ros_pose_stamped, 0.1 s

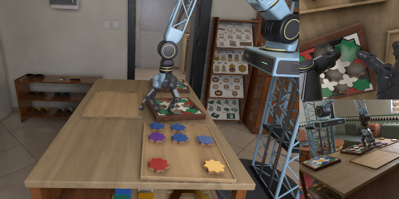R 613 139 49, -1 0 -100, 99 -17 -1, 35, tips 0 -31 175, 30 103 172, 0 27 177, -30 103 172. Base. Camera 680 1173 466, 0 -94 -34, -100 -2 4
pose: {position: {x: 0.6128, y: 0.1392, z: 0.0490}, orientation: {x: -0.765, y: -0.644, z: 0.002, w: 0.002}}
gripper: {position: 0.0348}
thumb: {thumb_x: 0.0000, thumb_y: -0.0311, thumb_z: 0.1752}
index: {index_x: 0.0303, index_y: 0.1030, index_z: 0.1724}
middle: {middle_x: 0.0000, middle_y: 0.0269, middle_z: 0.1773}
ring: {ring_x: -0.0303, ring_y: 0.1030, ring_z: 0.1722}
base: {forward: 0.0000, left: 0.0000, turn_left: 0.000}

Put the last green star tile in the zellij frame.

pose: {position: {x: 0.6128, y: 0.1390, z: 0.0489}, orientation: {x: -0.765, y: -0.644, z: 0.003, w: 0.003}}
gripper: {position: 0.0576}
thumb: {thumb_x: 0.0000, thumb_y: -0.0427, thumb_z: 0.1761}
index: {index_x: 0.0303, index_y: 0.1191, index_z: 0.1617}
middle: {middle_x: 0.0000, middle_y: 0.0404, middle_z: 0.1782}
ring: {ring_x: -0.0303, ring_y: 0.1247, ring_z: 0.1573}
